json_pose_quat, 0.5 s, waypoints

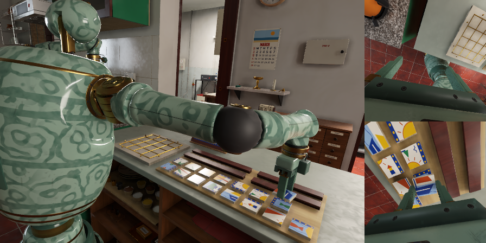R 367 -650 66, 1 0 -100, 96 -27 1, 51. L 400 304 294, 0 0 -100, 0 -100 0, 110. Base. Camera -279 -662 413, 82 50 -26, 53 -84 6
{"right": {"position": [0.367, -0.650, 0.066], "rotation": [0.002, 0.798, 0.603, 0.004], "gripper": 0.051}, "left": {"position": [0.400, 0.304, 0.294], "rotation": [0.000, -1.000, -0.001, 0.000], "gripper": 0.110}, "base": [0.000, 0.000, 0.000]}

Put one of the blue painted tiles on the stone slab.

{"right": {"position": [0.393, -0.472, 0.066], "rotation": [-0.003, 0.904, 0.428, 0.005], "gripper": 0.045}}
